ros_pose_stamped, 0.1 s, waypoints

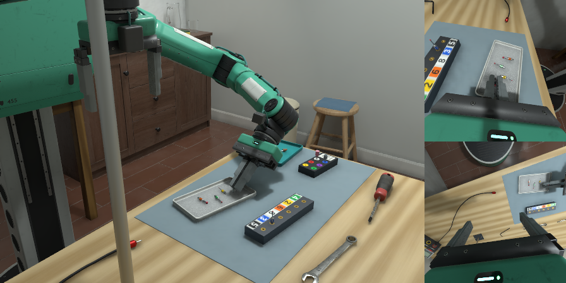R 577 -29 318, 0 0 -100, 0 100 0, 110. L 562 260 28, 3 -76 -65, -100 -4 0, 6. Camera 1142 -358 519, -67 62 -41, 68 73 -1
right_pose: {position: {x: 0.5774, y: -0.0287, z: 0.3181}, orientation: {x: 0.000, y: -1.000, z: 0.001, w: 0.001}}
right_gripper: {position: 0.1100}
left_pose: {position: {x: 0.5618, y: 0.2605, z: 0.0280}, orientation: {x: 0.654, y: -0.628, z: 0.302, w: 0.293}}
left_gripper: {position: 0.0056}

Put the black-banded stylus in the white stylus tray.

right_pose: {position: {x: 0.5771, y: -0.0283, z: 0.3182}, orientation: {x: 0.000, y: -1.000, z: 0.000, w: 0.001}}
left_pose: {position: {x: 0.5619, y: 0.2607, z: 0.0199}, orientation: {x: 0.655, y: -0.628, z: 0.304, w: 0.291}}
left_gripper: {position: 0.0047}
